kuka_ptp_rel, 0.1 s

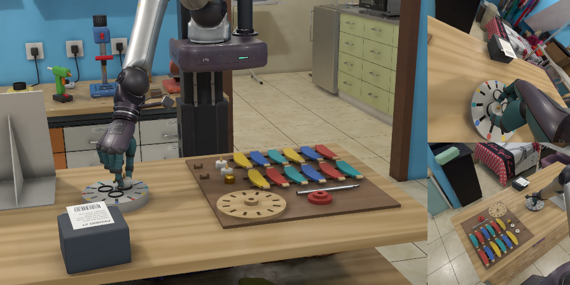R joints 33 64 0 80 -58 -1 56, 608 -328 50, 0 0 -100, 86 -51 0, 14, tips 16 26 124, 15 65 125, 6 45 62, -10 42 56, -22 41 51. Torso joints 830. Base. Camera 1966 -395 561, -93 20 -30, 21 98 -3

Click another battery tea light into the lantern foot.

PTP_REL {A1 -0.28, A2 0.42, A3 -0.41, A4 -0.25, A5 0.26, A6 -0.29, A7 0.05}
GRIP(0.3)
